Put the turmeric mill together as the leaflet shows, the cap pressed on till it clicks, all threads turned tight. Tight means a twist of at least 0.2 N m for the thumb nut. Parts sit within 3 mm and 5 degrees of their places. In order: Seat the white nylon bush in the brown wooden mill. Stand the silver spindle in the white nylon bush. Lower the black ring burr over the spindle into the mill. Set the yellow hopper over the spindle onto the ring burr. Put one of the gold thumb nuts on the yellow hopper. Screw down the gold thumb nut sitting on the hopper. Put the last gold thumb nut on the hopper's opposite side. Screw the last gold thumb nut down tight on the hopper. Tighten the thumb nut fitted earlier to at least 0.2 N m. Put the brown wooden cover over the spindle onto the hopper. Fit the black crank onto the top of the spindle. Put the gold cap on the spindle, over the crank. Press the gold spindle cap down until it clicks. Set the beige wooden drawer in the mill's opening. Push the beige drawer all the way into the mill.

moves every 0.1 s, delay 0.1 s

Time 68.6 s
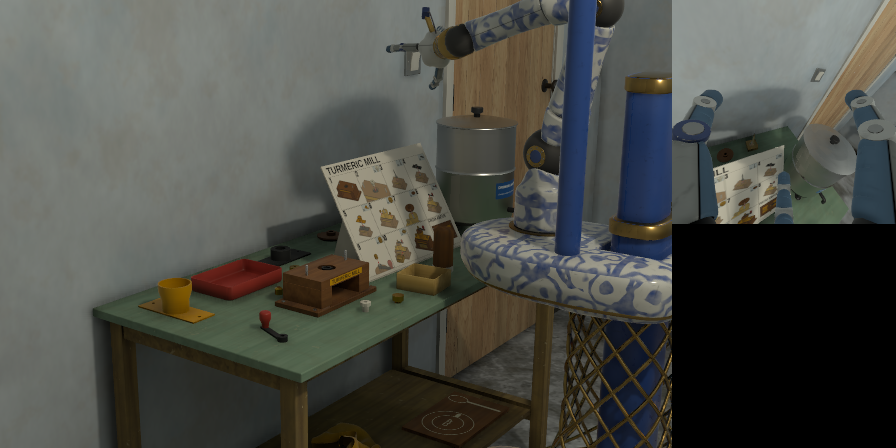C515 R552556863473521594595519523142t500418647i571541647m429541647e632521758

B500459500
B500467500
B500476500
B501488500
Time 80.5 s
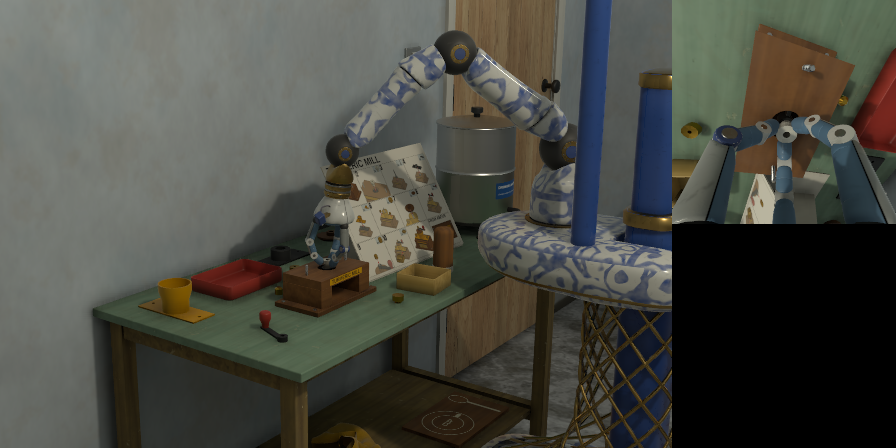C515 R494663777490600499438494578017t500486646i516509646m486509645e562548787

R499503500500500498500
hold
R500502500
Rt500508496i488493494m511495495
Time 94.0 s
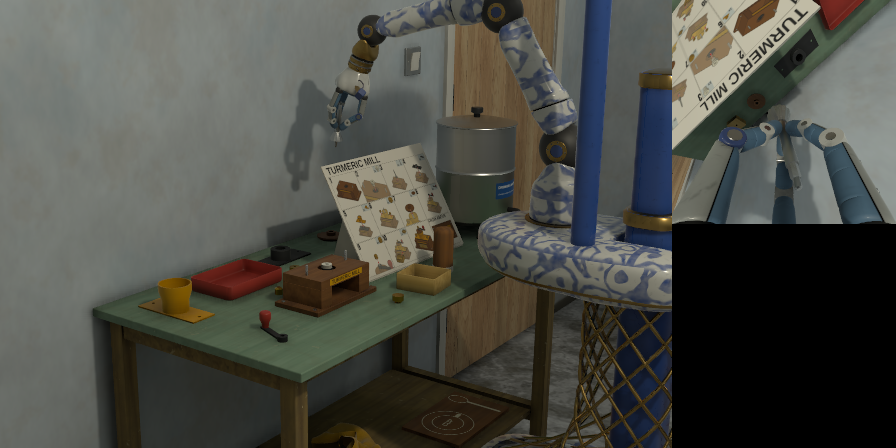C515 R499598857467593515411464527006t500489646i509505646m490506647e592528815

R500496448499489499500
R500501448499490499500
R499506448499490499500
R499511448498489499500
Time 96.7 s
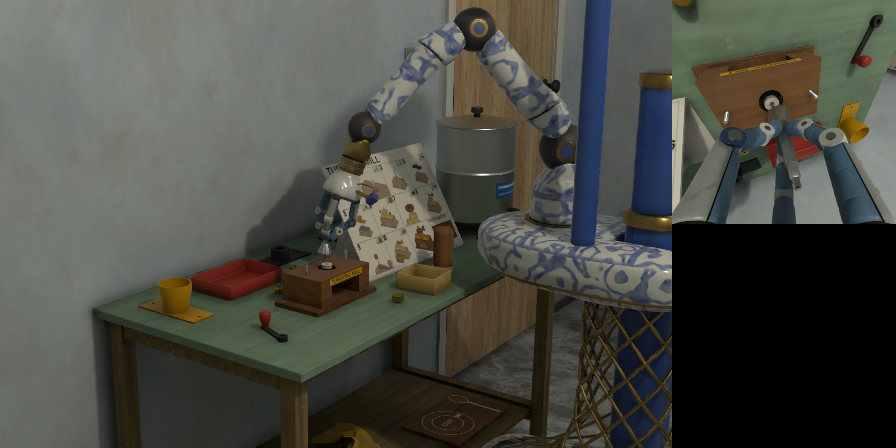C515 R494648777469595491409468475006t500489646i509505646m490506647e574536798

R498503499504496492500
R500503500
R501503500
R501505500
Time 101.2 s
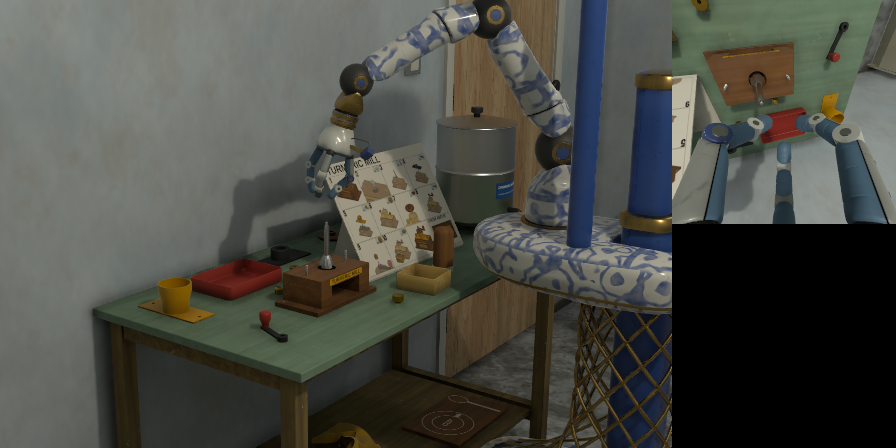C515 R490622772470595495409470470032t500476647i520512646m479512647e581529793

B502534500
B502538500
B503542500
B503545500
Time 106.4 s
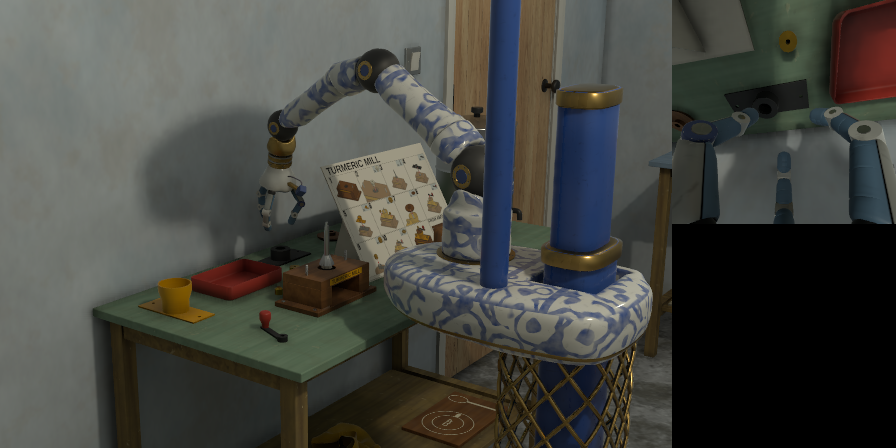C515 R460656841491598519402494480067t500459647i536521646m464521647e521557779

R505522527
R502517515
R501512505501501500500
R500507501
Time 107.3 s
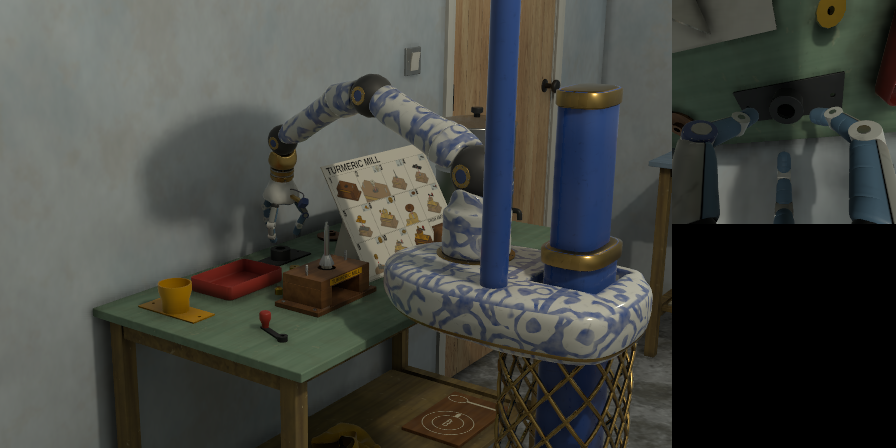C515 R462666851494598520402498482067t500459647i536521646m464521647e518571786

R500515500
R499524500
R499528500
R500522500
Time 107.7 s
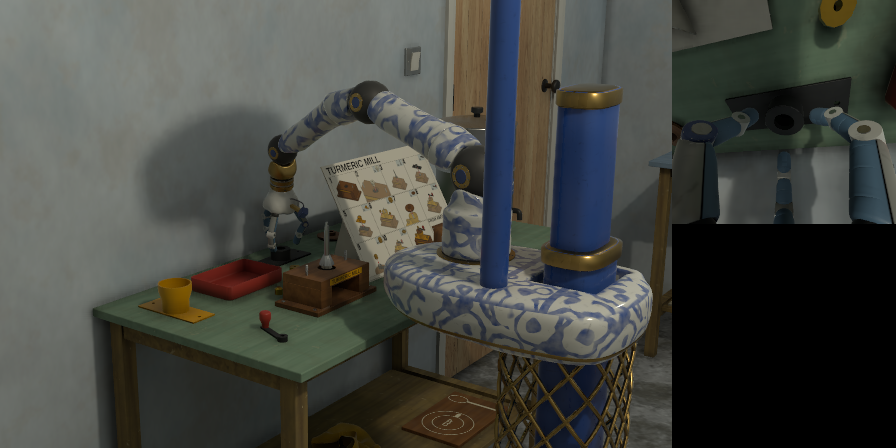C515 R462674851494598520402498482067t500459647i536521646m464521647e517575787

R500513500
R500506500
hold
hold
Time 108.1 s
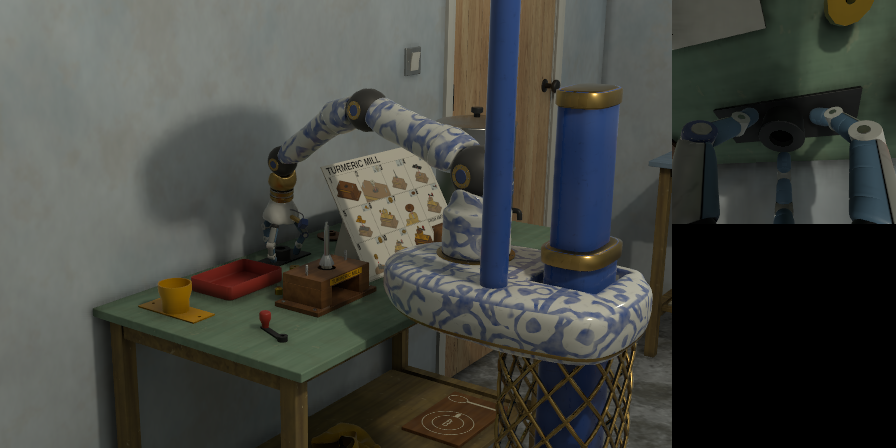C515 R462680851494598520402498482067t500459647i536521646m464521647e516579788

Rt500506500i496498500m504497500
hold
Rt500506500i496498500m505497500
Rt500506500i496498500m505497500
Rt500506500i496498500m505498500
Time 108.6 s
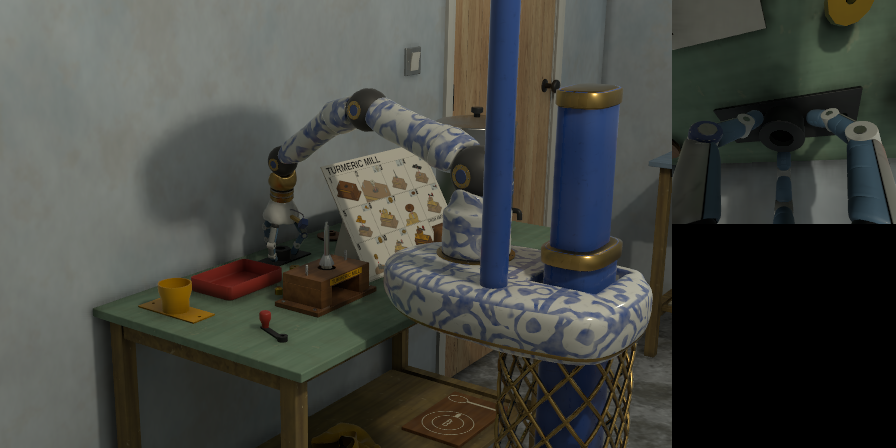C515 R462680851494598520402498482056t500465647i532519646m469518647e516579788

Rt500501500i496497500m505498500
Ri496497500m501500500
Ri496498500
Ri496498500
Rt500509498i493496498m510494497
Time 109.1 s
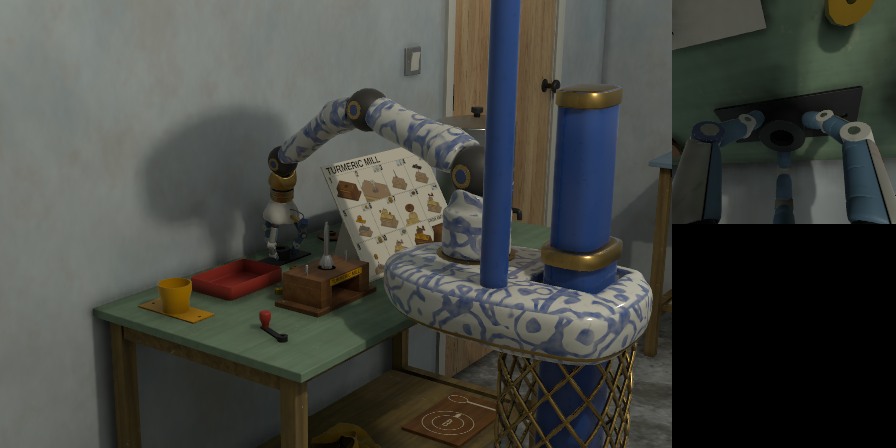C515 R462679851494598520402498482050t500466647i527516647m471517647e516579788

Rt500522492i478487490m525485489
Rt500532485i466480478m537479477
Rt500534483i464479475m538477474
R500499500t500533484
Rt500532484
Ri465478476
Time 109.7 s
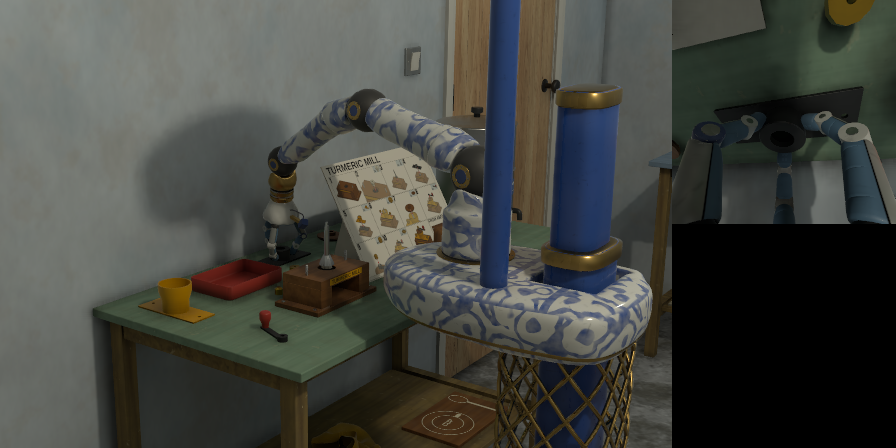C515 R462680851494598520402498482045t500469646i525515646m474516646e516580788

hold
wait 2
R500498500
hold
hold
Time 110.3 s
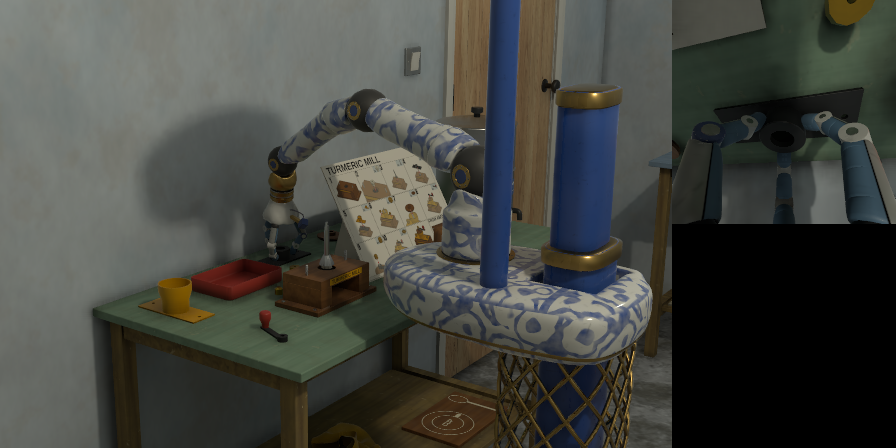C515 R462680851494598520402498482045t500469646i525516646m474516646e516580788

R501490500
R500482498
R497475489501500502500
R494470478501500503500
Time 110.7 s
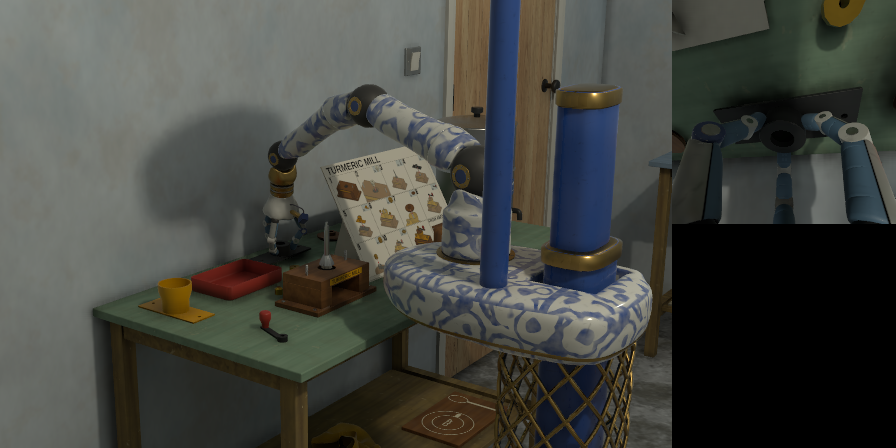C515 R462675851494598520402498482045t500469646i525515646m474516646e516577788

R493466468501500505500
R493466462502500507500
R495466460502499509500
R497466460501499510500
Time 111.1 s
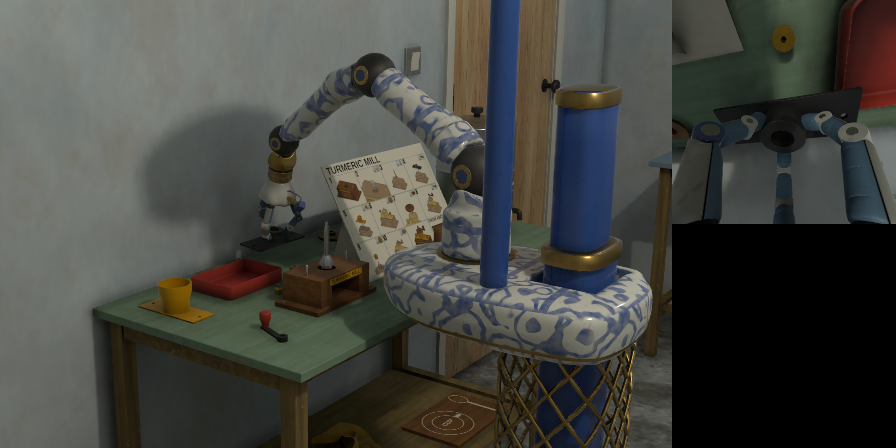C515 R458662836485596523402489481045t500469646i525515646m474516646e519559779

R502465460500499509500
R505465461499499506500
R509464462498499503500
R514464464
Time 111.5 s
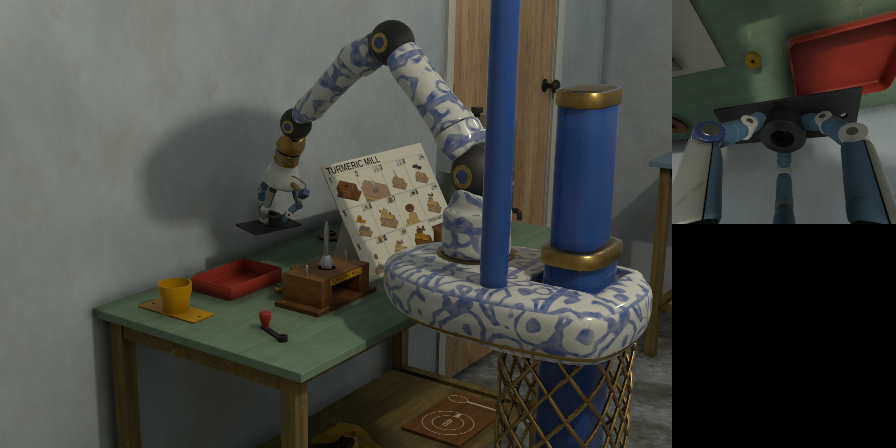C515 R459647819473593524405478479045t500469646i525515646m474516646e527541768

R519464467498500500500i465477476m537478475
R523466468498500499500
R527469468498500497500
R530471468498500494500
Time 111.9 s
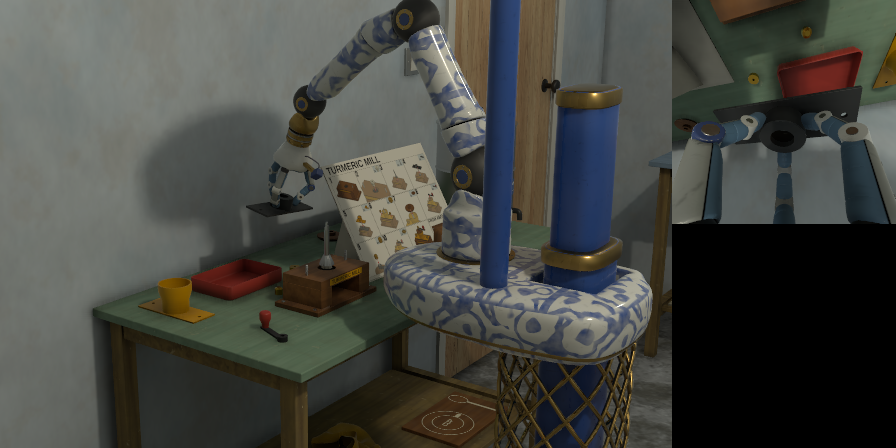C515 R468632804473594522405478480045t500469646i525515646m474516646e539528755

R533476468498500491500
R534481467498501490500
R534488465499501489500
R532496464499501490500
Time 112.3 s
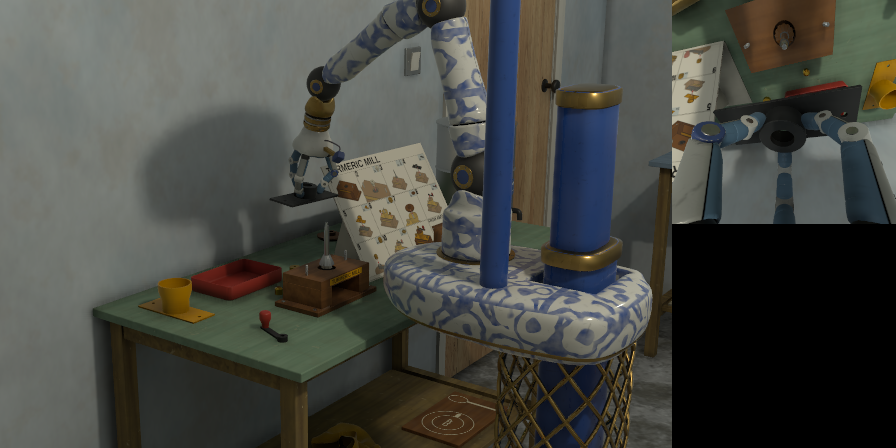C515 R482624789485597520402489481045t500469646i526515646m474516646e550521742

R525506469499501493500
R518514475499500495500
R509515486
R503511495
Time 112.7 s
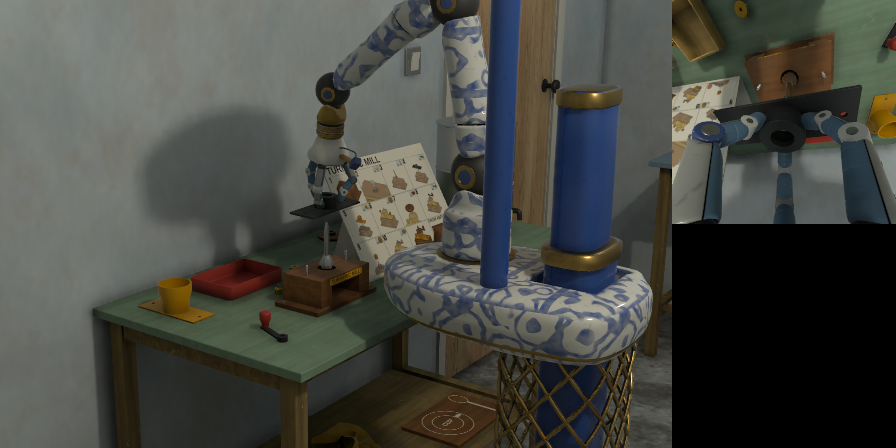C515 R493628777494598520402498481045t500469646i526515646m475516646e555519735

R501505499
hold
hold
hold
hold
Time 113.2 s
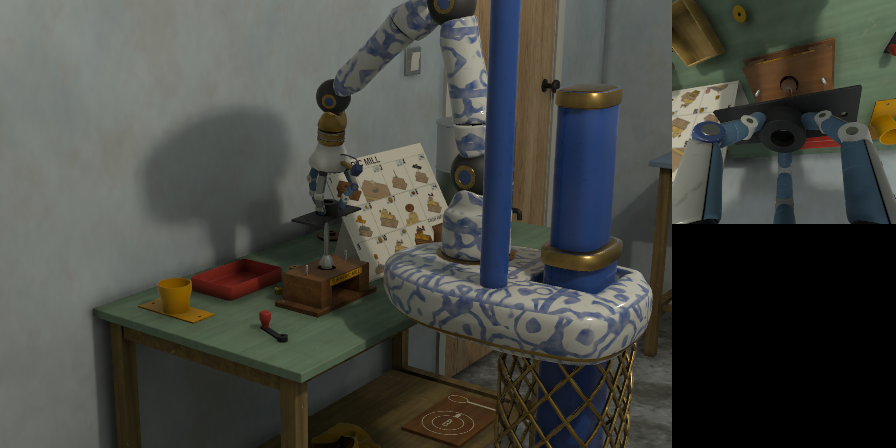C515 R493630776494598520402498481045t500469646i526515646m475516646e554519736

hold
Ri464477475m536476476
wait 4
R500499500
hold
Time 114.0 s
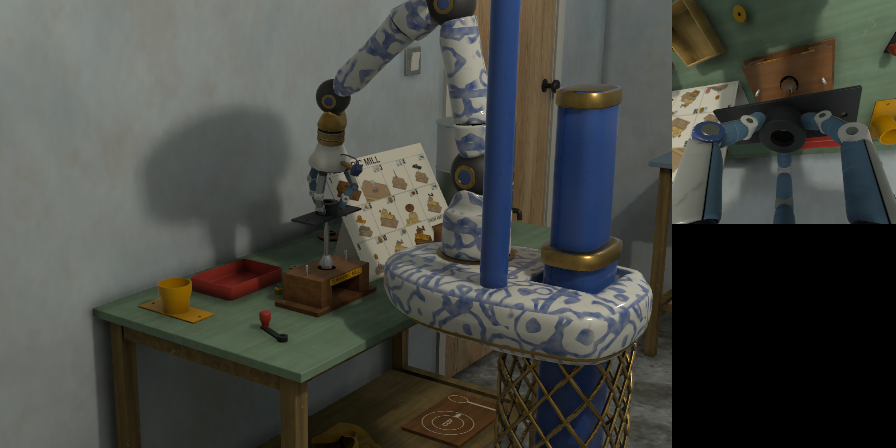C515 R493630776495598519402498481045t500469646i526515646m474516646e554519736

hold
hold
R500505500
R500514501499501499500
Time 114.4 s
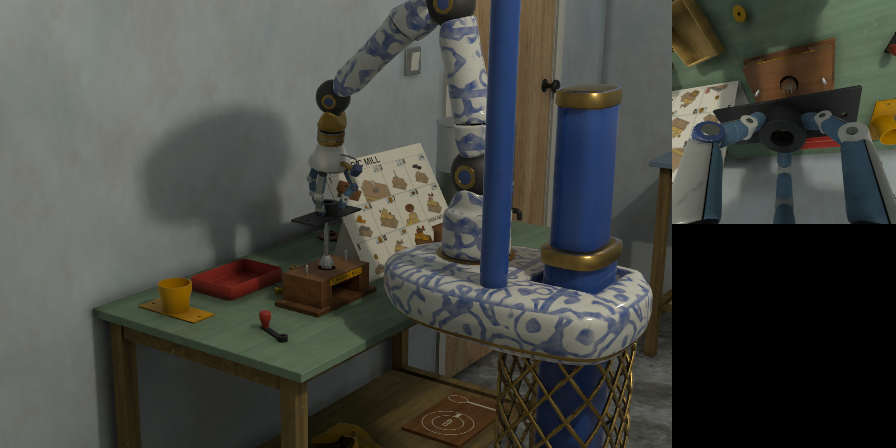C515 R493631776494598520402498481045t500469646i526515646m474516646e554519736

R500527501
R500535501
R500535500
R500529499
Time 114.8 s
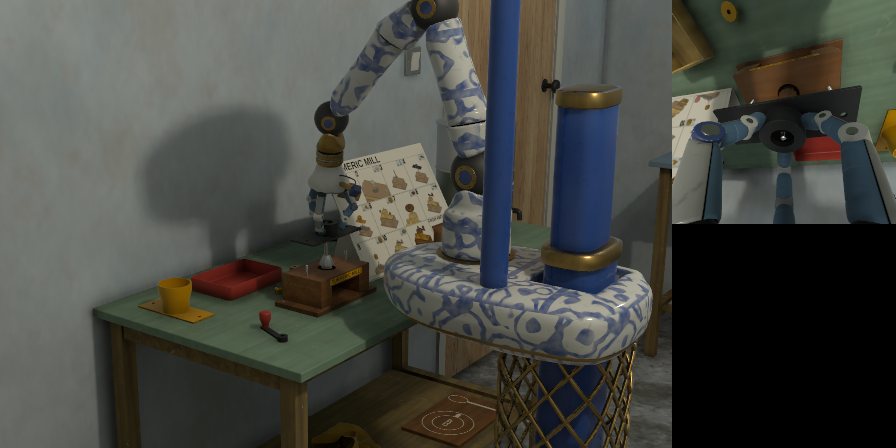C515 R493644777496598518402499482045t500469646i526515646m474515646e546522742

R500520499
R501510500
R501504500
hold
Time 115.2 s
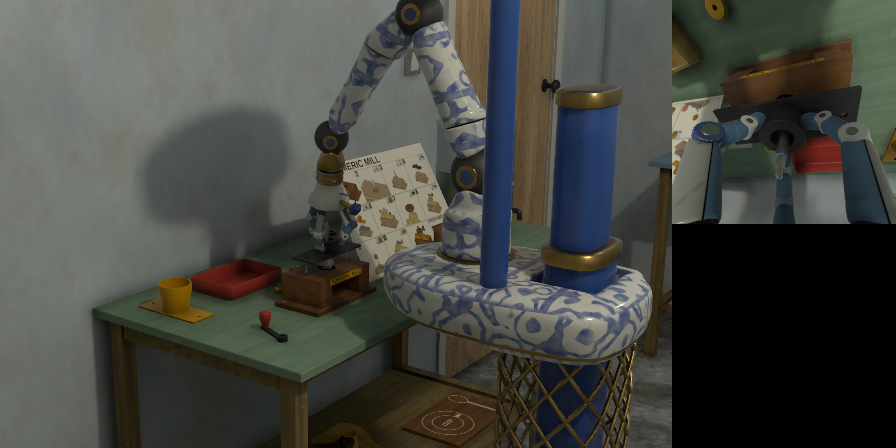C515 R493653777495598518402499482045t500469646i526515646m474515646e539525746

hold
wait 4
R500499499500499500500
R500500499499499501500
R500500499
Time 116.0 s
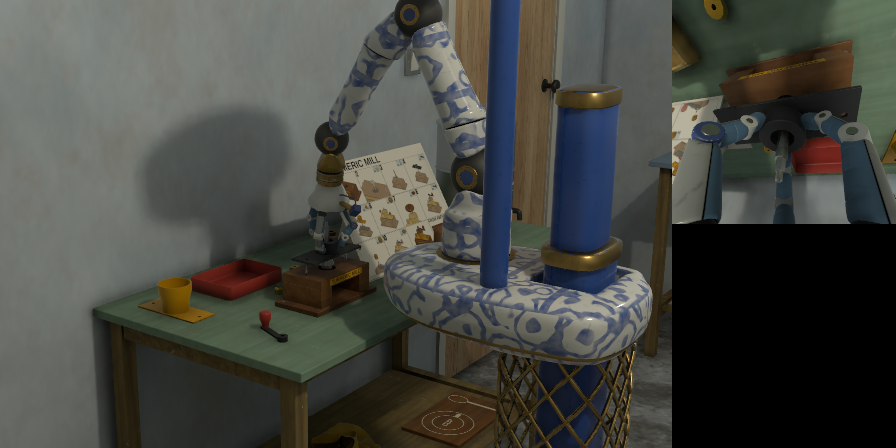C515 R493653777495598518402499482045t500469646i526515646m474515646e539525746

R500500499
R500500499
R501501500
R501502500
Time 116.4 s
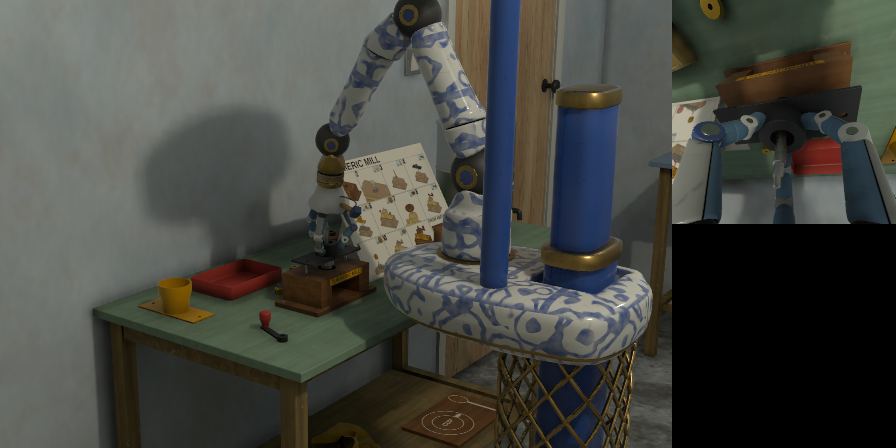C515 R492654776494598517402498481045t500469646i526515646m474515646e538526746

R500504500
R500508500
R500511500
R500510500t500531485i465476474m536477476
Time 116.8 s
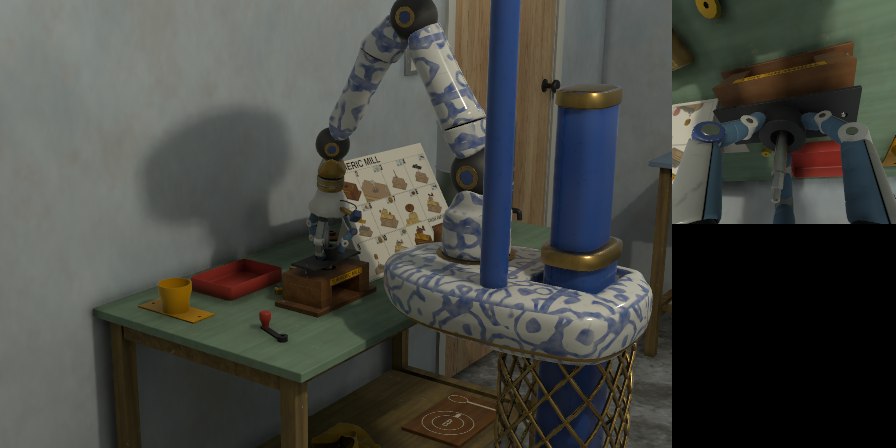C515 R493657776494598517402498481045t500469646i526515646m474515646e536527747

R500507499
R501503500
hold
hold
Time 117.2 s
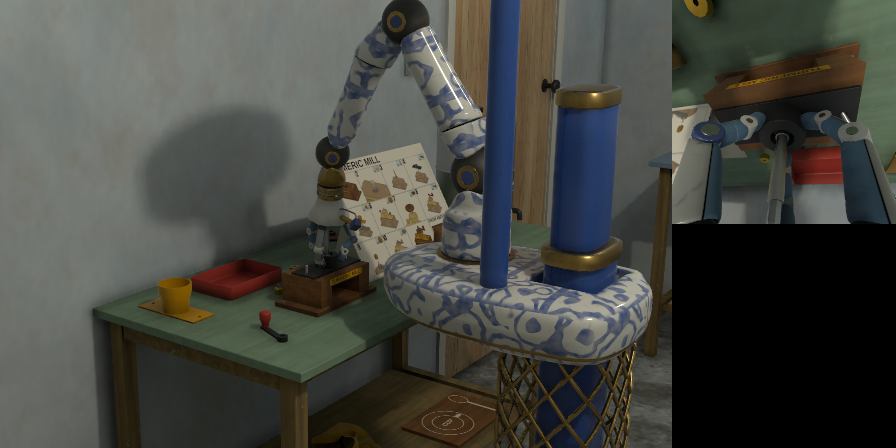C515 R492661776494598517402498482045t500469646i526515646m474515646e533529748

hold
R500500499t500517494i480487490m520487491
Rt500501500i499500500m501500500
Rt500499500i501500500m499500500
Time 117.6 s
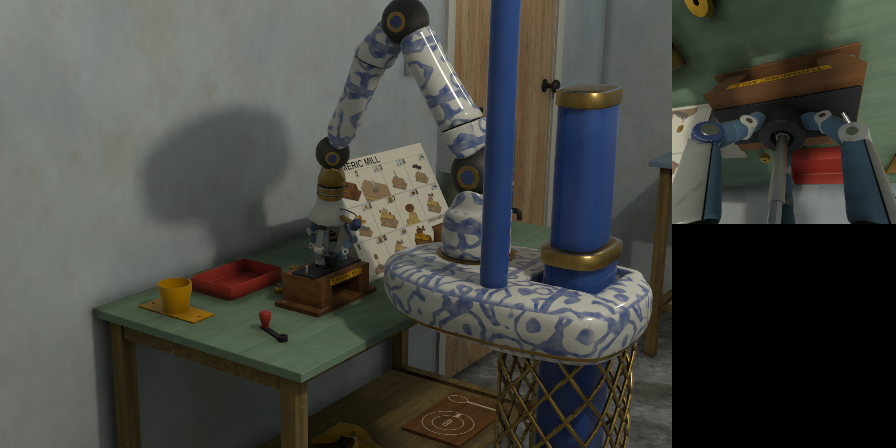C515 R493661776495598517402498482046t500468646i526515646m474516646e533529748

Rt500499500i501500500m499500500
Rt500499500i501500500m499500500
Rt500498500i502501500m499501500
Rt500494500i507504500m494503500
Rt500494500
Rt500497500
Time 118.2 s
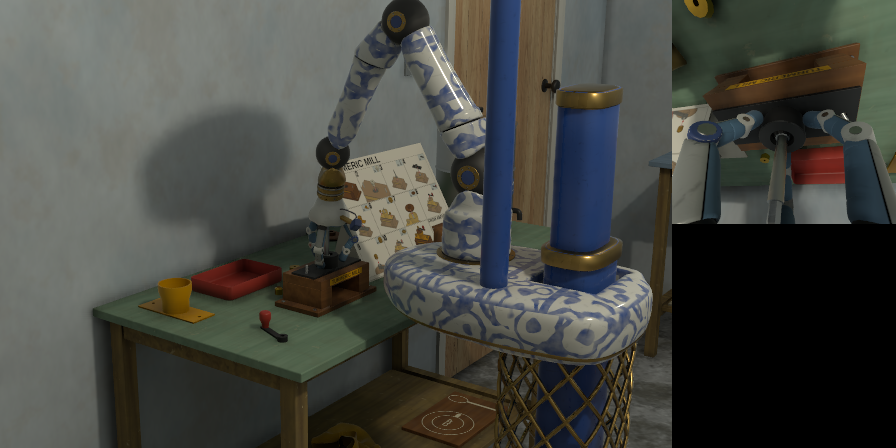C515 R493661776494598517402498481055t500463647i530517646m470518647e533529748

hold
hold
hold
R500491500
R500481500
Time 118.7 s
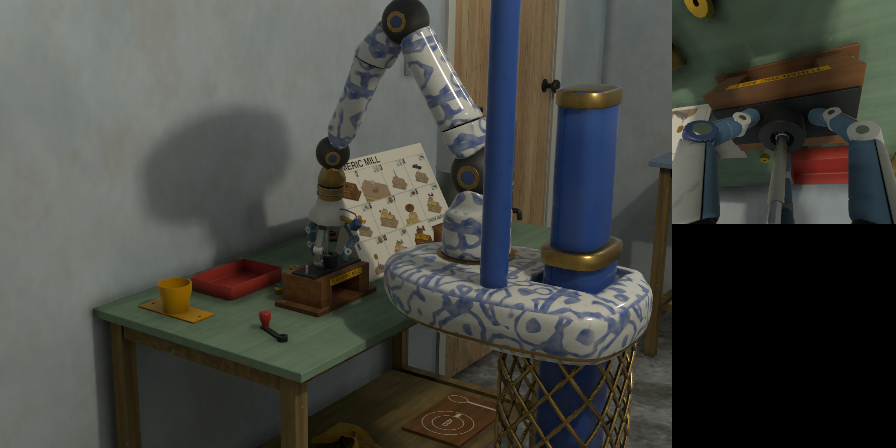C515 R493661776494598517402498481064t500460647i535520646m466520647e533529748

R500466500
R500456500
R500455500
R499460500500499499500
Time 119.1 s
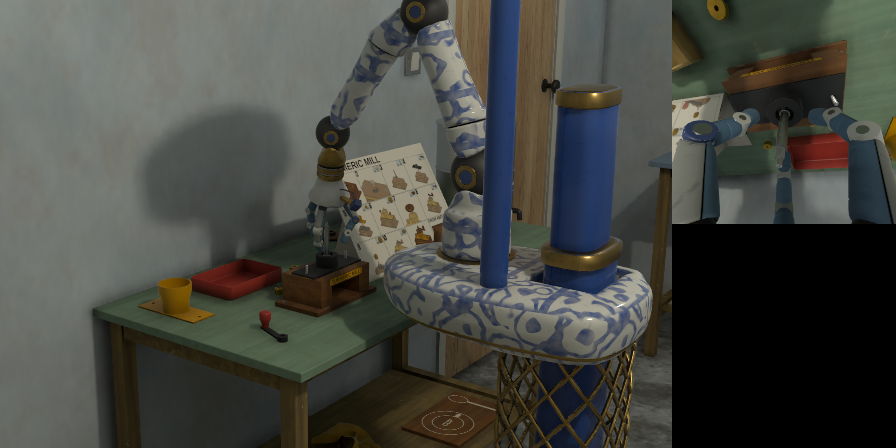C515 R493647776494598518402498481064t500460647i535520646m466520647e544523744

R493468498499496500500
R484476496499493501500t500497500i502501500m498501500
R470483494499487503500t500492500i507504500m493504500
R458490491500481506500t500487500i512507500m488507500
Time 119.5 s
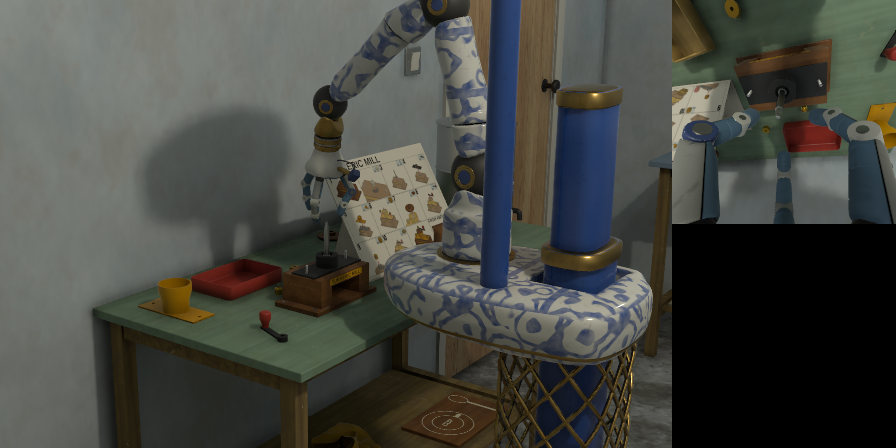C515 R489633775493598517403497476065t500460647i535520646m465520647e551520739

R452496488501477509500t500488500i511506500m489506500
R451501486502475509500i507504500
R452507486504473507500
R452511485506471505500
